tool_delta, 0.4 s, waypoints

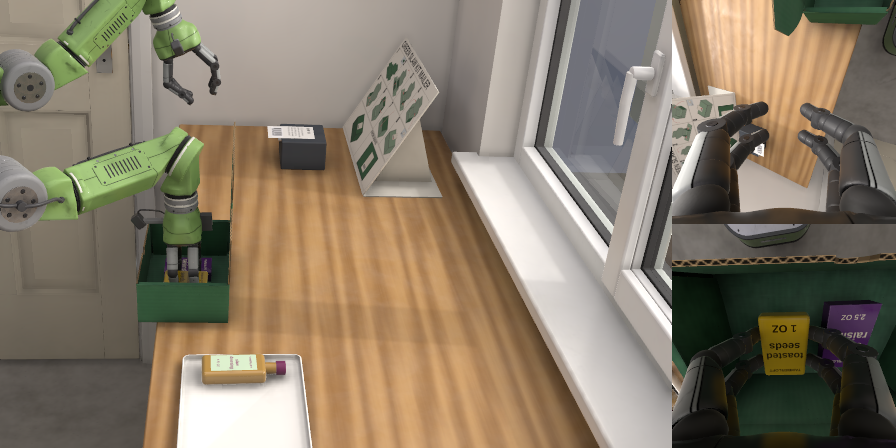R -217 912 1479, 5 100 0, -9 1 100, 46, tips 18 -30 147, 18 32 146, -18 32 146, -18 -31 146. L -233 661 1805, 40 92 7, -90 40 -17, 35, tips 18 25 146, 18 -25 147, -18 -26 146, -18 26 147. Base. Camera 954, 3 47 88, 100 -7 0

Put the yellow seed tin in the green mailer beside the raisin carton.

R501501526500499500485t500514496i500480495m500479494r500520495 L500500499500500500499t500500500i500500500m500500500r500501499 B500500500
